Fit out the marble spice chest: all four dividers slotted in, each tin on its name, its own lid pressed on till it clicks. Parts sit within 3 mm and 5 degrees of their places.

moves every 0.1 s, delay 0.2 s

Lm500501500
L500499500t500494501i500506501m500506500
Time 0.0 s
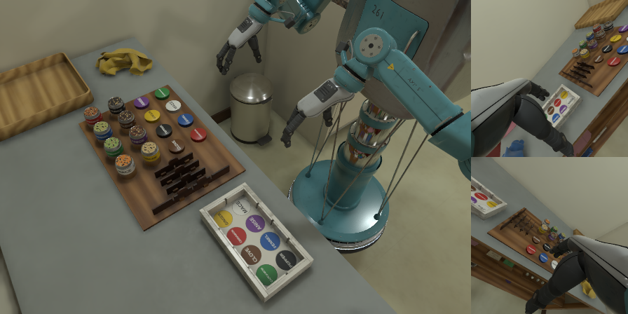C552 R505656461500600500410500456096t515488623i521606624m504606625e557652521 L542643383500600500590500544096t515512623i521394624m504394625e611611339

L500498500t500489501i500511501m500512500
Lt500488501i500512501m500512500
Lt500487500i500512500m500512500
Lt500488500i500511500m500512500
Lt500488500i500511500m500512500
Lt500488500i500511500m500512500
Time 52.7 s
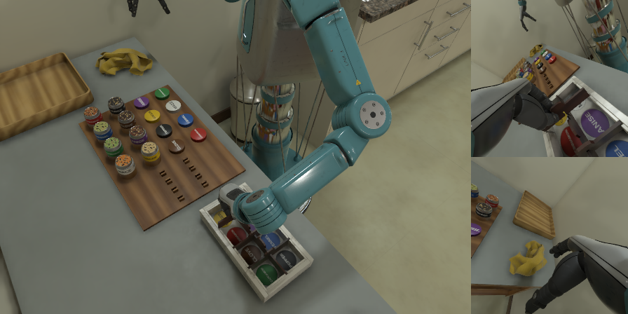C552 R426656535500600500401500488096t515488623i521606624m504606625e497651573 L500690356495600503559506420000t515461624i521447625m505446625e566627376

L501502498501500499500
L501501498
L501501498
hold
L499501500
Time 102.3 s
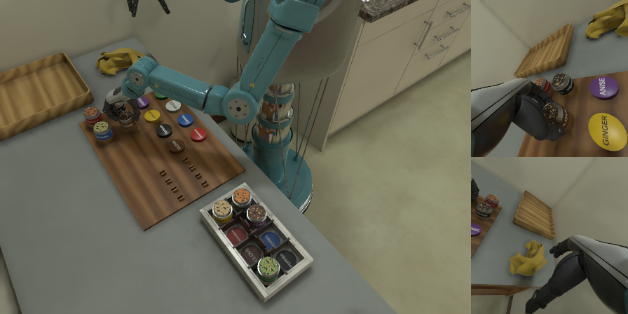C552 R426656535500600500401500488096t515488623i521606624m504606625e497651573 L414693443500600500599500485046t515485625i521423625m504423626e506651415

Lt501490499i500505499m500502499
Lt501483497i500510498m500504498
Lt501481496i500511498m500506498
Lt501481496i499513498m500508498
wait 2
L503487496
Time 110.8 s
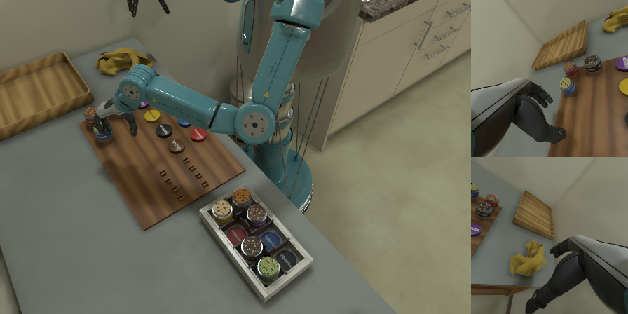C552 R426656535500600500401500488096t515488623i521606624m504606625e497651573 L416676416501600501599500484058t515490624i521417625m504417625e505642394

L466515529
L476519521
L486518512
L495510504
hold
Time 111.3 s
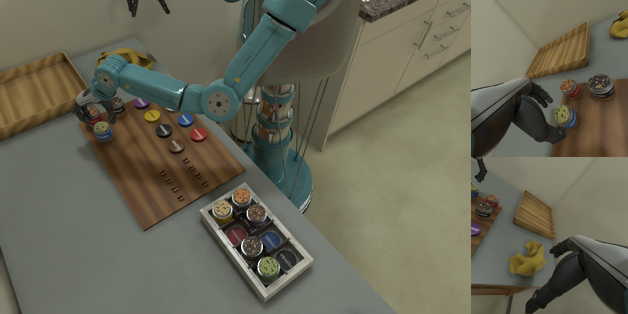C552 R426656536500600500401500488096t515488623i521606624m504606625e497651573 L399684431501600501599499484058t515490624i521417625m504417625e491640408

L501501499
hold
L500501500
hold
L500505500499500500500
L499511500
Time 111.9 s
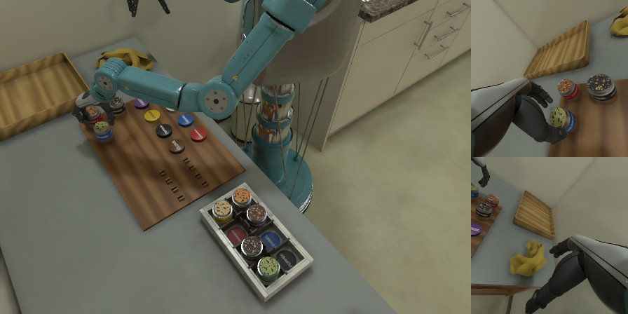C552 R426656535500600500401500488096t515488623i521606624m504606625e497651573 L398685432500600501599500484058t515490624i521417625m504417625e491640408

L499514500
L500514500
L500512500
L500508500
L500504500
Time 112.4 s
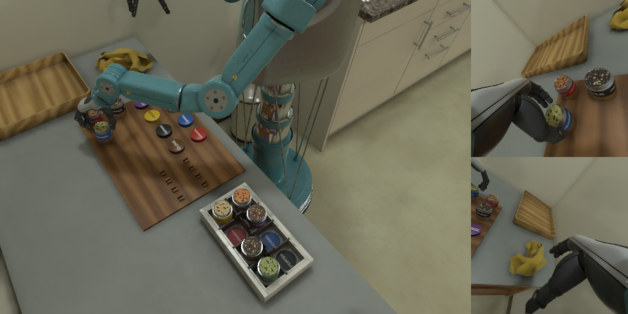C552 R426656535500600500401500488096t515488623i521606624m504606625e497651573 L398691431500600500599500484058t515490624i521417625m504417625e491641410

hold
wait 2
Lt500495500i500504500m500504500
Li500505500m500505500
Lt500495500i500505500m500505500
Lt500496500i500505500m500505500
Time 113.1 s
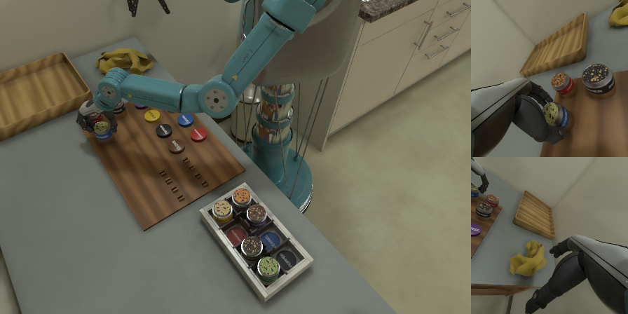C552 R426656535500600500401500488096t515488623i521606624m504606625e497651573 L398693432500600500599500484053t515488624i521419625m504419625e492641410

Lt500496500i500505500m500505500
Lt500499500i500501500m500501500
Lt500492499i500504499m500501499
Lt501484498i500508499m500503499
Lt501481496i500511498m500506498
hold
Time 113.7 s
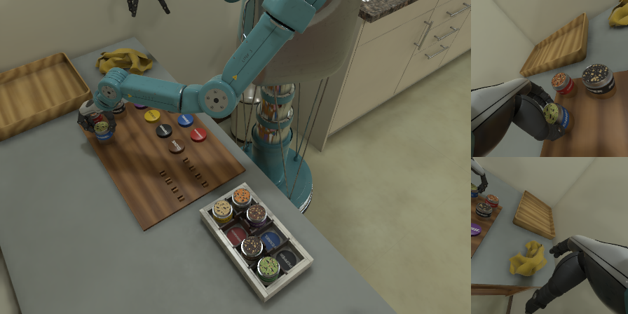C552 R426656535500600500401500488096t515488623i521606624m504606625e497651573 L398693431500600500599500484044t515483624i521424625m504423625e492641410

Lt501482497i499513498m501508499
hold
hold
L504486497
L511472493
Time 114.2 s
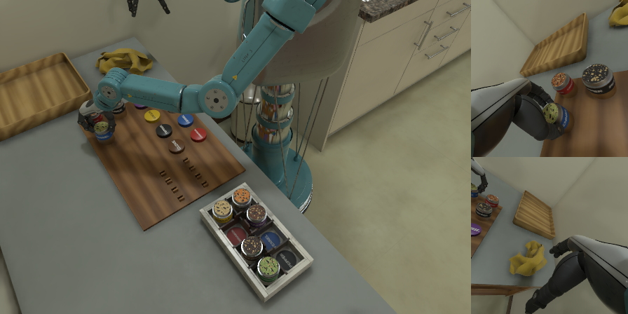C552 R426656535500600500401500488096t515488623i521606624m504606625e497651573 L398692431500600500599500484044t515483624i521425625m504424625e492641410

L523468485t502480496m500507498
L534472477
L540478471
L544485470
L546490469
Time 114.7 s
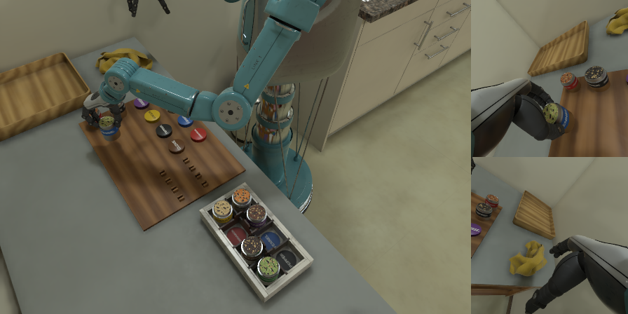C552 R426656535500600500401500488096t515488623i521606624m504606625e497651573 L411679422499600500599501485043t515483624i521425625m504424625e503643397

L546493469
L546495468
L546497468
L546499468
L546500468
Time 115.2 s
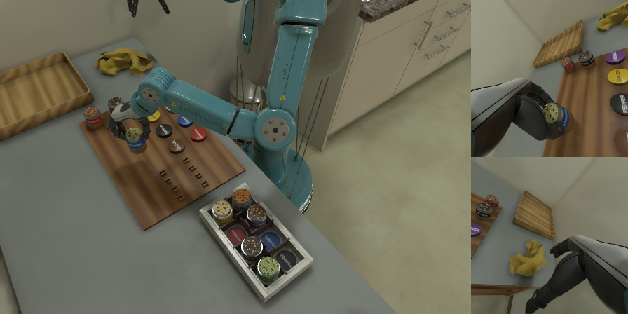C552 R426656535500600500401500488096t515488623i521606624m504606625e497651573 L439675403499600500599501484043t515483624i521425625m504424625e528640380

L546500468
L546499469e550474487
L545499469
L545500469
L546501468
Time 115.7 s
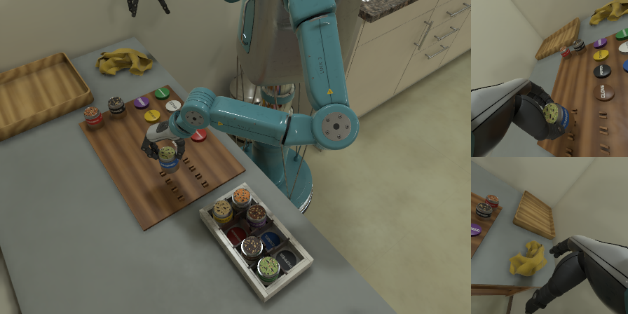C552 R426656535500600500401500488096t515488623i521606624m504606625e497651573 L463674386499600500599501484043t515483624i521425625m504424625e556626371

L546501468
L546500468
L546500468e534496523
L546500468e529511532
L546501469e523513532
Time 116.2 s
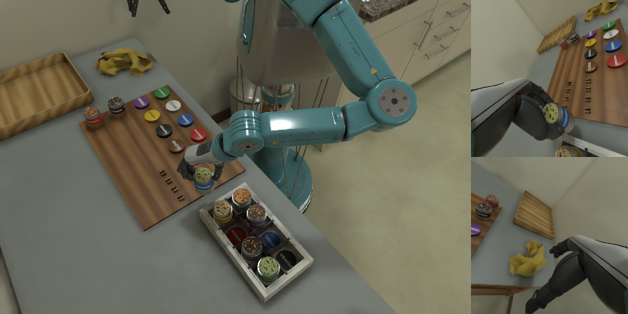C552 R426656535500600500401500488096t515488623i521606624m504606625e497651573 L486674370499600500599501484043t515483624i521425625m504424625e579617378

L546501469e516513529
L546501469e512509523
L546502469e507509518
L545502470e505505512
L537501475
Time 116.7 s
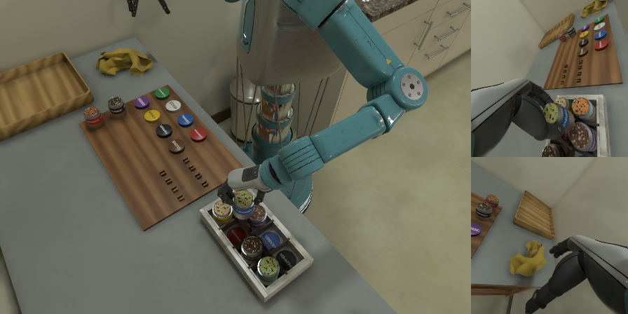C552 R426656535500600500401500488096t515488623i521606624m504606625e497651573 L511674353499600500599501484043t515483624i521425625m504424625e588623393

L528501481
L516501490
L505500497
hold
hold
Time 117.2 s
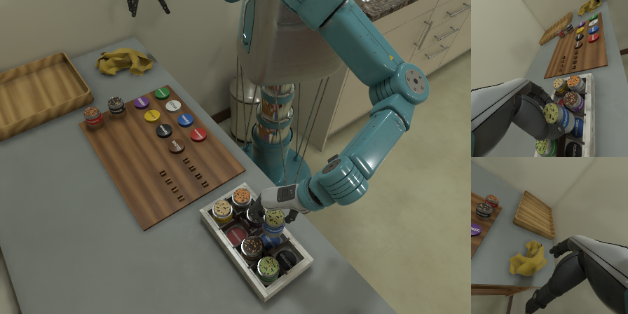C552 R426656535500600500401500488096t515488623i521606624m504606625e497651573 L523674345500600500599500484043t515483624i521425625m504424625e589622394

L499509500499500499500
L499518500
L500524500
L500527500
L500527500
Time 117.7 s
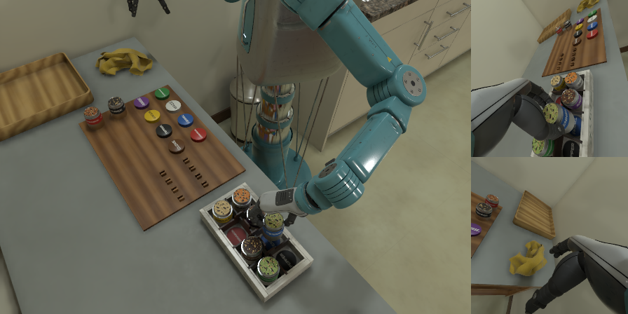C552 R426656535500600500401500488096t515488623i521606624m504606625e497651573 L523681344501600499599499484043t515483624i521425625m504424625e588625394

L500523500
L500517500
L500510500
L500504500
Lt500481496
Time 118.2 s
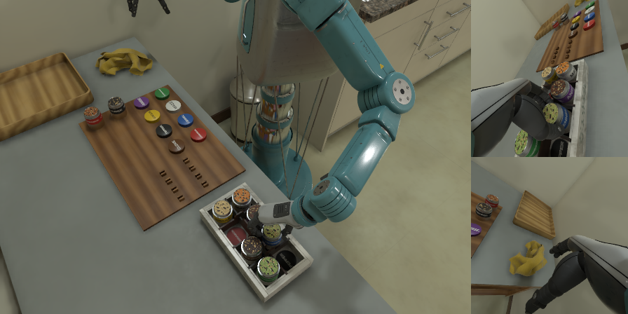C552 R426656536500600500401500488096t515488623i521606624m504606625e497651573 L523692345500600499599499484043t516483624i521425625m504425625e585629395

hold
hold
Lt500490499i500506499m500503499
Lt501500500i500499500m500500501
Lt501501500m500499500
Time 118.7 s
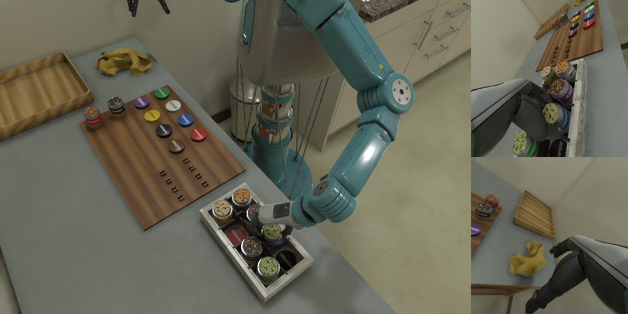C552 R426656536500600500401500488096t515488623i521606624m504606625e497651573 L523692345500600499599499484044t515484624i521425625m504425625e585629395

Lt500501500i500498500m500498500
Lt500501500i500498500m500497500
Lt500502500i500497500m500496500
L500497500t500502500i500497500m500495501
L500485500t500504500i500495500m500492501
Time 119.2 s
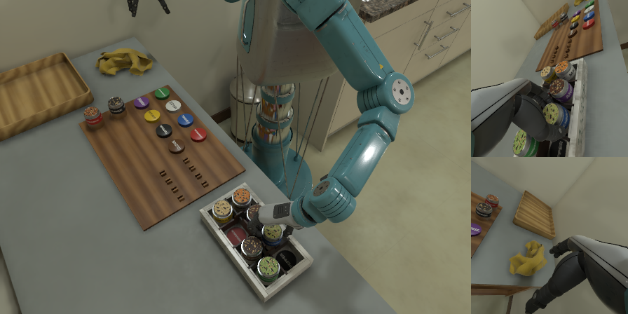C552 R426656536500600500401500488096t515488623i521606624m504606625e497651573 L523692345500600499599499484049t516487625i521422625m504423625e585629395

L498473501t500502500
L491471508m500498500
L483476516
L472485526
L464492534
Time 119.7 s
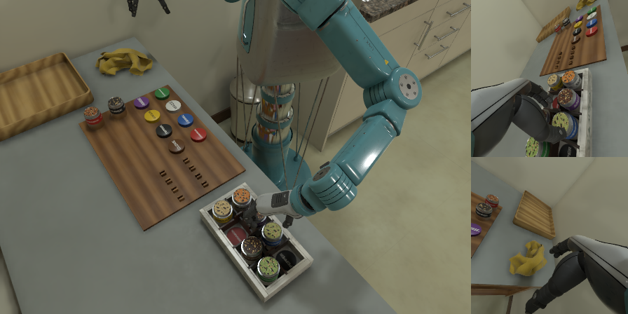C552 R426656535500600500401500488096t515488623i521606624m504606625e497651573 L518679349501600499599499484057t516490625i521417625m504417626e588626395

L460496538
L460498538
L459499538
L459500538
L460500538
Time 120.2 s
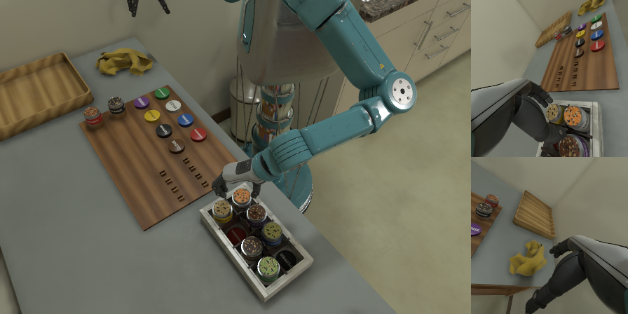C552 R426656535500600500401500488096t515488623i521606624m504606625e497651573 L499678368501600499599499484057t516490625i521417625m504417626e584630395

L460500538
L460500538
L460500538
L460500538e463524503
L459500538e459524507
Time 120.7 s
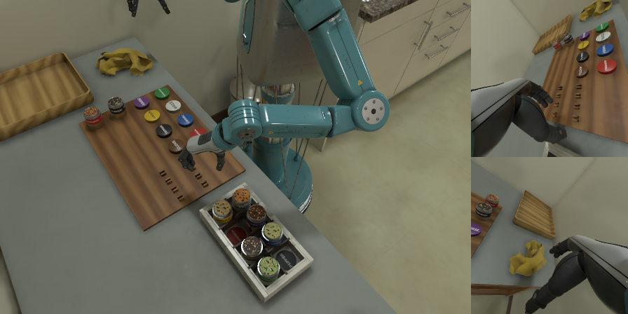C552 R426656535500600500401500488096t515488623i521606624m504606625e497651573 L477678389501600499599499484057t516490625i521417625m504417626e570640393

L459500538e457522509
L460500538
L460500538
L460499538501500501500
L460500538
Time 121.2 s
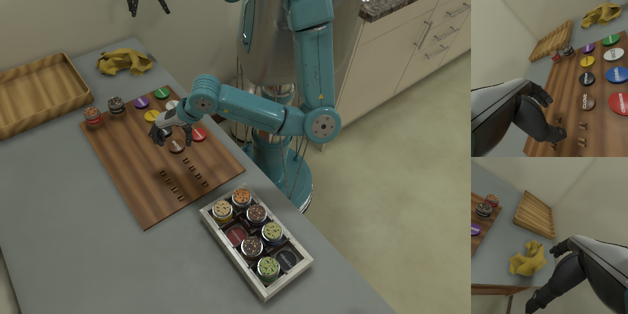C552 R426656535500600500401500488096t515488623i521606624m504606625e497651573 L452678412501600499599499485057t516490625i521417625m504417626e546651398

L460500538
L460500538
L460500538
L460500539e458497522
L460500539e457491510
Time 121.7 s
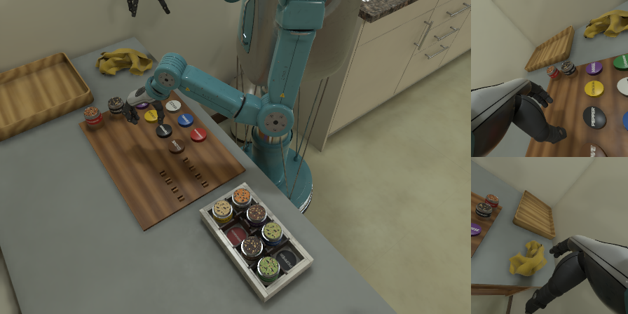C552 R426656535500600500401500488096t515488623i521606624m504606625e497651573 L432678430501600499599499485057t516490625i521417625m504417626e521655411

L460501538e456485501
L460502537e456481500
L461506537e457478504
L463510535e460477508
L472515526e472482508
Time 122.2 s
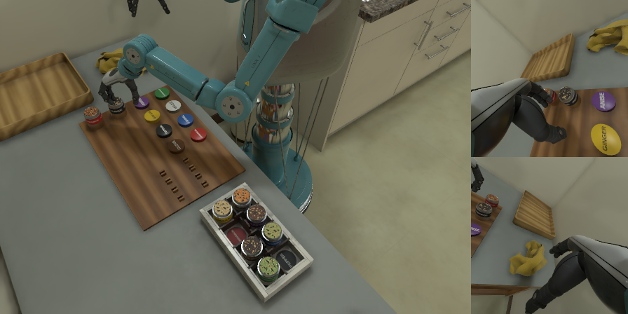C552 R426656535500600500401500488096t515488623i521606624m504606625e497651573 L411680451501600499599499485057t516490625i521417625m504417626e497646415

L483518515e485491509
L493513507
hold
hold
L500501499
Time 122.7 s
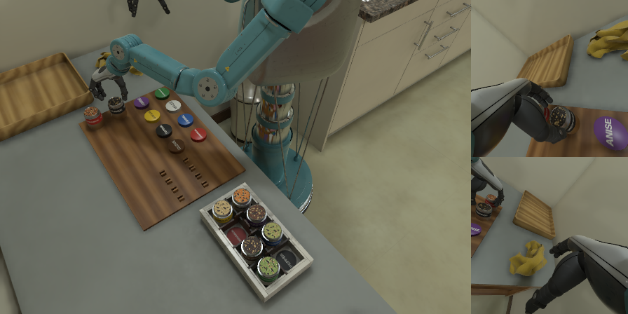C552 R426656535500600500401500488096t515488623i521606624m504606625e497651573 L402686460500600499599499485057t516490625i521417625m504417626e488641419

hold
hold
L500504500501500500500
L500509501
L500513501
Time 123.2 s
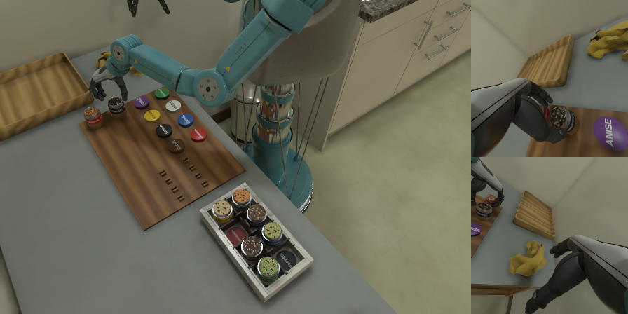C552 R426656535500600500401500488096t515488623i521606624m504606625e497651573 L402687460500600500599500485057t516490625i521417625m504417626e489641419

L500514501
L500512500
L500508500
hold
hold
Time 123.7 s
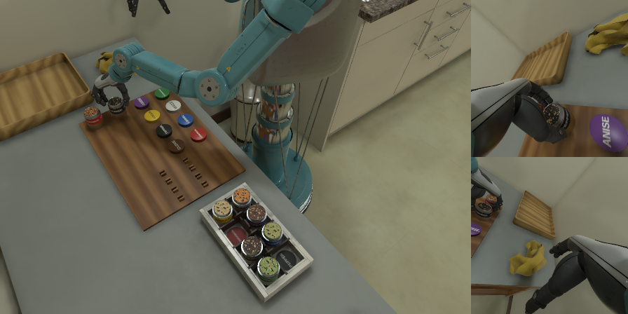C552 R426656535500600500401500488096t515488623i521606624m504606625e497651573 L402693460500600500599500485057t516490625i521417625m504417626e489642420

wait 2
Lt500497500i500503500m500503500
Lt500495500i500505500m500505500
Li500505500m500506500
Lt499495500i500505500m500506500
Li500505500m500506500
Lt500501500i500502500m500501500
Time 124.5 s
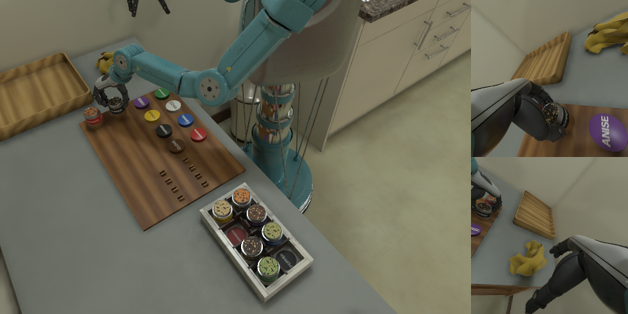C552 R426656535500600500401500488096t515488623i521606624m504606625e497651573 L402693460500600500599500485048t516486625i521422625m504422626e489642420

Lt501494499i500503499m500502499
Lt501486498i500507499m500504498
Lt501480496i499511498m500506498
L500500500
Lt501481497i499512498m500508499
Lm500508498
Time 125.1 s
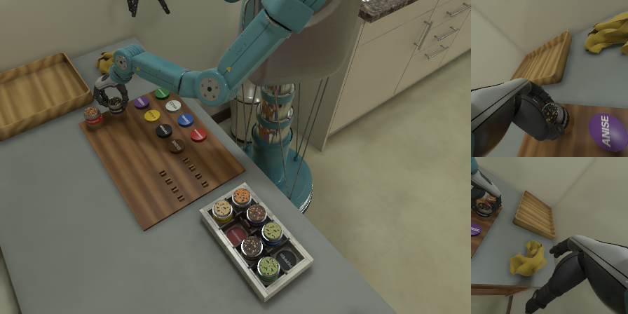C552 R426656535500600500401500488096t515488623i521606624m504606625e497651573 L402693460500600500599500485044t515483624i521424625m504424625e489642420

hold
L501498500i500512498
L504487497
L508474491
L518469481
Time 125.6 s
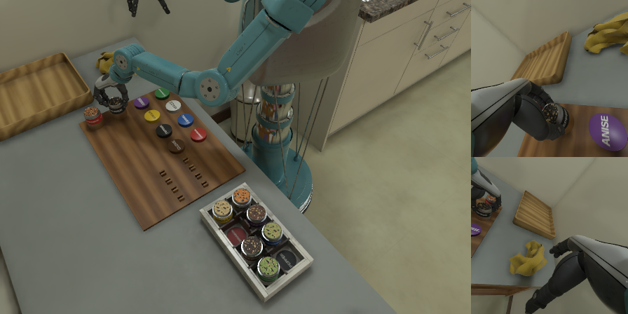C552 R426656536500600500401500488096t515488623i521606624m504606625e497651573 L403691459500600500599500485044t515484624i521425625m504425625e490642419

L528472473
L534479467
L537485464
L538489463
L538492462
